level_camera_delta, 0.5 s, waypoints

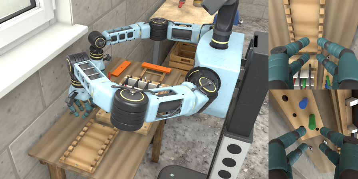R -157 757 1078, -7 99 -10, 74 -1 -67, 24, tips 19 -20 131, 19 20 131, -19 20 131, -19 -20 131. L -169 697 794, 0 100 0, -93 0 37, 13, tips 19 15 131, 19 -15 131, -19 -15 131, -19 14 131. Base. Camera 836, 3 59 81, 100 -4 0

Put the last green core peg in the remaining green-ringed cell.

R497528500501501501499t500500500i500500500m500500500r500501500 L500500500500500500499t500500500i500500500m500499500r500500500
